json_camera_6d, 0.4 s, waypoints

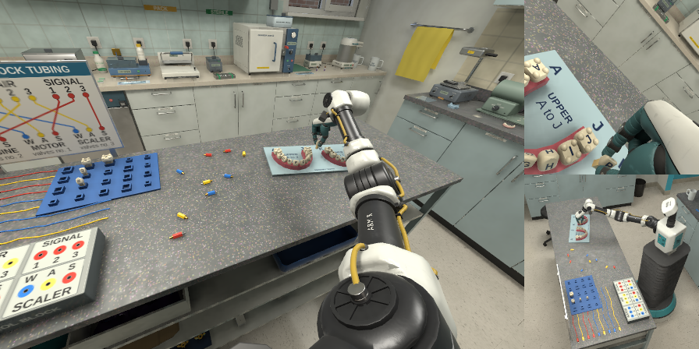R 229 -133 831, 1 75 66, -48 -58 66, 3, tips 16 32 124, 17 56 126, 6 45 63, -10 43 56, -22 42 51. Base. Head -46 35. Camera 1385, 6 -77 -63
{"arm": {"position": [0.229, -0.133, 0.831], "rotation": [-0.879, 0.326, -0.348, -0.477, -0.579, 0.661], "gripper": 0.003, "thumb": [0.016, 0.032, 0.124], "index": [0.017, 0.056, 0.126], "middle": [0.006, 0.045, 0.063], "ring": [-0.010, 0.043, 0.056], "little": [-0.022, 0.042, 0.051]}, "base": [0.000, 0.000, 0.000], "head": [-0.799, 0.618]}

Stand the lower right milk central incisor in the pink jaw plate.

{"arm": {"position": [0.229, -0.133, 0.828], "rotation": [-0.879, 0.327, -0.347, -0.477, -0.579, 0.661], "gripper": 0.000, "thumb": [0.020, 0.048, 0.119], "index": [0.019, 0.040, 0.120], "middle": [0.006, 0.045, 0.062], "ring": [-0.010, 0.043, 0.055], "little": [-0.021, 0.042, 0.051]}, "base": [-0.033, -0.031, -0.112], "head": [-0.799, 0.618]}
